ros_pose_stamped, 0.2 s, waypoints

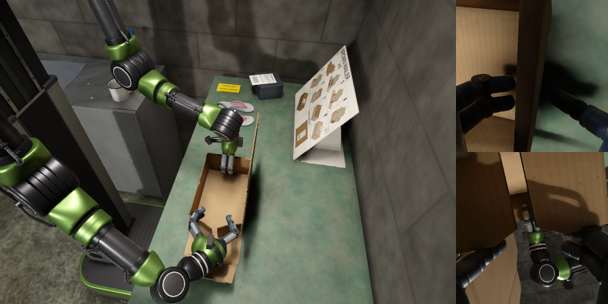R 473 -123 89, -5 97 -23, -99 -3 11, 61, tips 0 -38 140, 12 40 143, -12 40 142. L 473 107 30, 0 -18 -98, 0 98 -18, 35, tips 0 27 129, 12 -25 131, -12 -25 130. Base. Camera 577 -500 804, -12 65 -75, 99 17 0
right_pose: {position: {x: 0.4729, y: -0.1226, z: 0.0893}, orientation: {x: -0.536, y: 0.572, z: 0.474, w: 0.401}}
right_gripper: {position: 0.0609}
right_thumb: {thumb_x: 0.0000, thumb_y: -0.0380, thumb_z: 0.1404}
right_index: {index_x: 0.0115, index_y: 0.0402, index_z: 0.1425}
right_middle: {middle_x: -0.0115, middle_y: 0.0398, middle_z: 0.1422}
left_pose: {position: {x: 0.4730, y: 0.1073, z: 0.0298}, orientation: {x: 0.001, y: 0.996, z: -0.092, w: 0.001}}
left_gripper: {position: 0.0348}
left_thumb: {thumb_x: 0.0000, thumb_y: 0.0272, thumb_z: 0.1291}
left_index: {index_x: 0.0115, index_y: -0.0249, index_z: 0.1306}
left_middle: {middle_x: -0.0115, middle_y: -0.0246, middle_z: 0.1304}
base: {forward: 0.0000, left: 0.0000, turn_left: 0.000}

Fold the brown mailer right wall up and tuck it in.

right_pose: {position: {x: 0.4718, y: -0.1211, z: 0.0822}, orientation: {x: -0.535, y: 0.571, z: 0.477, w: 0.400}}
right_gripper: {position: 0.0643}
right_thumb: {thumb_x: 0.0000, thumb_y: -0.0413, thumb_z: 0.1408}
right_index: {index_x: 0.0115, index_y: 0.0401, index_z: 0.1427}
right_middle: {middle_x: -0.0115, middle_y: 0.0396, middle_z: 0.1423}
left_pose: {position: {x: 0.4739, y: 0.1067, z: 0.0311}, orientation: {x: 0.001, y: 0.999, z: -0.043, w: -0.001}}
left_gripper: {position: 0.0501}
left_thumb: {thumb_x: 0.0000, thumb_y: 0.0340, thumb_z: 0.1303}
left_index: {index_x: 0.0115, index_y: -0.0332, index_z: 0.1315}
left_middle: {middle_x: -0.0115, middle_y: -0.0331, middle_z: 0.1314}
base: {forward: 0.0000, left: 0.0001, turn_left: 0.000}
